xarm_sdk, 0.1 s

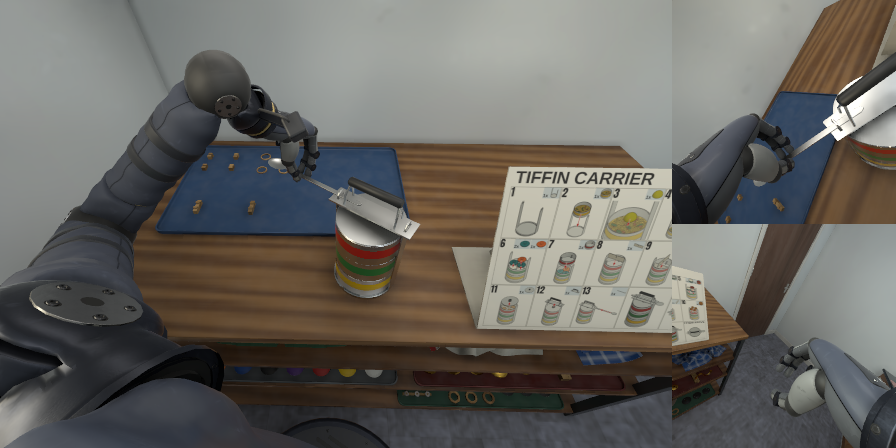R 208 -550 323, 35 -1 -94, 80 -52 30, 26, tips 15 26 124, 24 67 125, 6 67 125, -10 40 66, -21 39 59. L 458 310 201, 2 3 -100, -99 12 -2, 5, tips 15 -37 125, 24 -57 125, 6 -57 125, -10 -43 56, -22 -42 50. Head 30 49. Camera 118 39 542, 57 33 -75, 50 -87 0
right.set_servo_cartesian([208.1, -549.8, 323.0, 162.0, -9.9, 59.9])
right.set_gripper_position(231)
right.move_thumb(15.1, 25.8, 124.0)
right.move_index(24.0, 66.7, 125.4)
right.move_middle(6.0, 67.1, 125.0)
right.move_ring(-10.1, 40.2, 66.1)
right.move_little(-21.2, 38.9, 59.2)
left.set_servo_cartesian([458.4, 309.8, 200.6, -178.8, 1.6, -96.9])
left.set_gripper_position(41)
left.move_thumb(14.9, -37.0, 124.7)
left.move_index(23.7, -56.8, 125.2)
left.move_middle(5.7, -56.5, 124.8)
left.move_ring(-10.0, -43.0, 55.6)
left.move_little(-21.9, -41.7, 50.4)
head.move(29.8, 48.6)

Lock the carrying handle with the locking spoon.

right.set_servo_cartesian([208.0, -549.8, 323.1, 162.1, -9.9, 60.0])
right.move_thumb(15.0, 25.4, 123.8)
right.move_index(24.4, 66.2, 125.3)
right.move_middle(6.1, 66.8, 125.8)
right.move_ring(-10.1, 40.3, 66.0)
right.move_little(-21.2, 39.2, 59.0)
left.set_servo_cartesian([457.4, 297.6, 200.5, -178.9, 1.5, -96.9])
left.set_gripper_position(0)
left.move_thumb(15.4, -45.7, 122.2)
left.move_index(22.8, -52.3, 123.7)
left.move_middle(6.2, -52.9, 123.2)
left.move_ring(-10.3, -42.4, 55.8)
left.move_little(-21.2, -40.9, 51.1)
